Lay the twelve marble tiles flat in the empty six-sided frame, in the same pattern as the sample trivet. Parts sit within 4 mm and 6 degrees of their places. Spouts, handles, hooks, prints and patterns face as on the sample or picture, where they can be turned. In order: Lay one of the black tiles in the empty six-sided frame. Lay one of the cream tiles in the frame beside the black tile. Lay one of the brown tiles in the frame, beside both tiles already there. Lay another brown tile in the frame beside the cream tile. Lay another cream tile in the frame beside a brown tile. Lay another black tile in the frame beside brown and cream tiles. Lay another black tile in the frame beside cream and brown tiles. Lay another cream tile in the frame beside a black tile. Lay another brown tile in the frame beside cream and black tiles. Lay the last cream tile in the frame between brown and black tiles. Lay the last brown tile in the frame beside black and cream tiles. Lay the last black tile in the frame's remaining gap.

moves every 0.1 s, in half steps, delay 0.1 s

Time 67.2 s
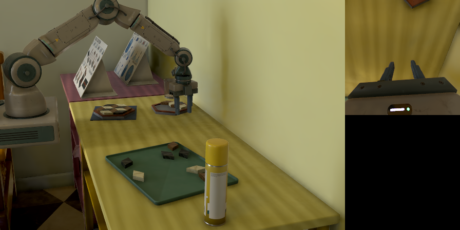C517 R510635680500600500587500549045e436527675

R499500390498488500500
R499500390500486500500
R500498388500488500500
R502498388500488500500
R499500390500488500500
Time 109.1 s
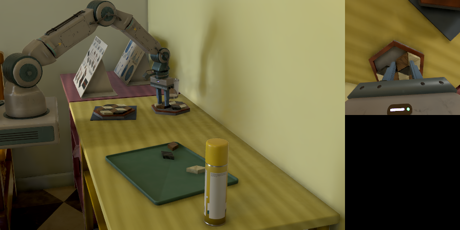C517 R488641742505600505430500572038e428533692

hold
R501488494500504500500
R503478486500508502507
R507472463500514502500
R512476437500518502500
R516480411500520500500
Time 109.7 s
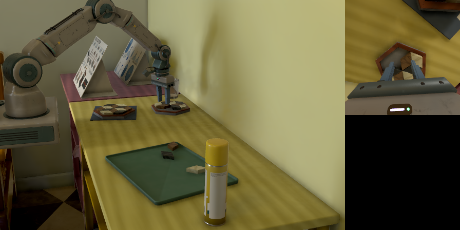C517 R489637735505600504437500578045e428528689

R518486398498520500500
R519492392498522502500
R522496390500522502500
R522498388500522502500e507478456
R520500388500520502500
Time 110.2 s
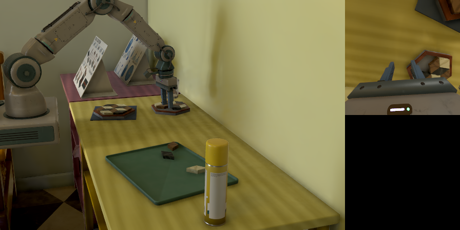C517 R495634704505600503455500589045e429520676

R519500392498520502500
R520500390498522502500
R522500390500522500500
R520500388500520500500
R520500388500520502500
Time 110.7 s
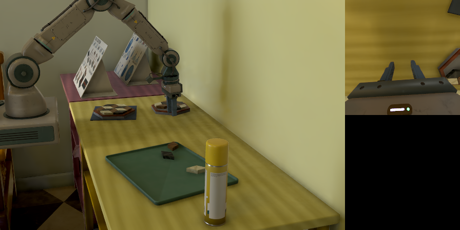C517 R499635678504600502471500596045e432517664

R520500390500522502500
R521500392500522502500
R521500392500520502500
R522500390500520500500
R520500390498522500500
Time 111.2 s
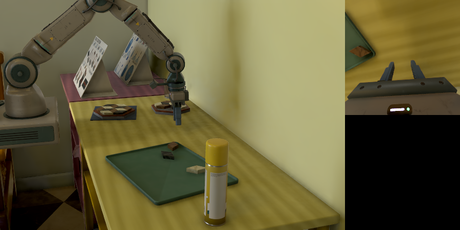C517 R505635649503600501490499599045e436518650

R520500390498522502500
R520500390500520502500
R520500388500520500500
R520500390500522500500
R521500392500522500500
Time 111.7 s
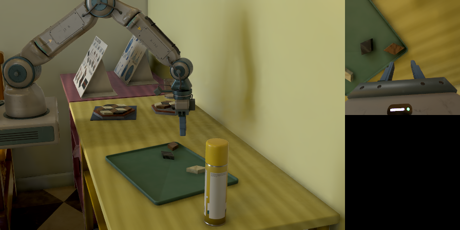C517 R510635617502600500511500599045e440522637

R521500392500520502500
R520500390500520502500
R520502390500522500500
R520504390500522500500
R519506392500520500500
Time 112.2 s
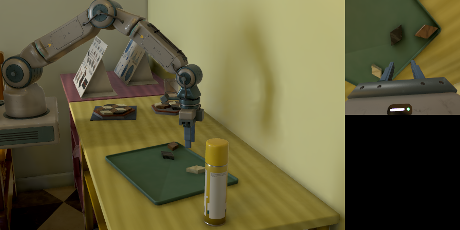C517 R515635591501600500528500596045e445531623

R517510402500520500500
R517512416500522500500
R513518435500518500500
R509522453500514500500
R505520474500510500500
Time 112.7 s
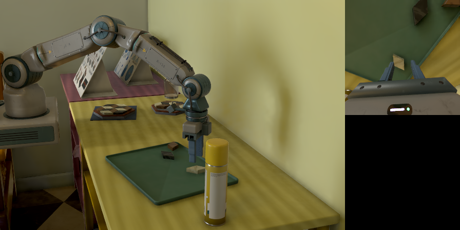C517 R518639571500600500544500590045e448544611

R502514488500506500500
hold
R500502500
R500500500
hold
hold
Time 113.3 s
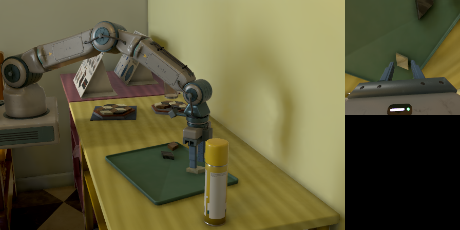C517 R519641569500600500546500589045e449546610

R500506500
R500512500
R500514500
R500512500
R500510500
hold
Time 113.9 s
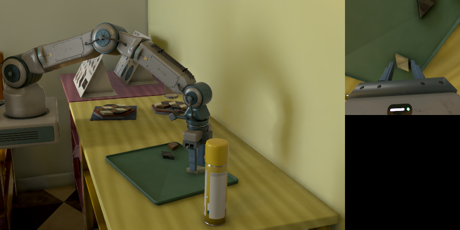C517 R519644569500600500546500589045e449548610

R500502500
R498500502500500502460
R498500502500500502460
R500500500500500500464
hold
